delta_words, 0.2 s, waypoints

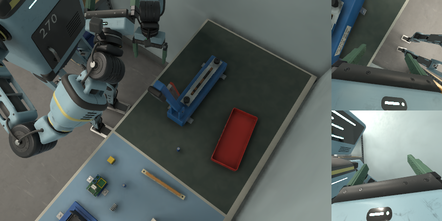R -144 456 525, 10 -36 93, 95 -24 -20, 110. L -98 896 609, -8 96 -28, -96 0 29, 110. Base. Camera 1055, -3 92 38, 100 4 0

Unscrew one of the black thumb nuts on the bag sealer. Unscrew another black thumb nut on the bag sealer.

R left 18 down 36 away 42 tipnear 19 ccw 6 tipright 9 L down 1 B500500500
